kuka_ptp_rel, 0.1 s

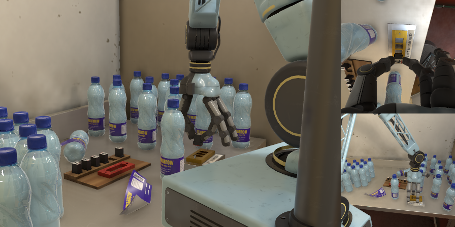R joints 0 23 -26 125 17 36 120, 535 -191 102, -1 0 -100, -92 -38 0, 15, tips 0 -19 175, 30 99 175, 0 19 178, -30 95 176. Torso joints 527. Camera -251 572 395, 75 -63 -21, -64 -77 1

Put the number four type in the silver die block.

PTP_REL {A1 0.04, A2 0.14, A3 0.04, A4 -0.07, A5 0.08, A6 -0.05, A7 -0.05}
GRIP(0.5)
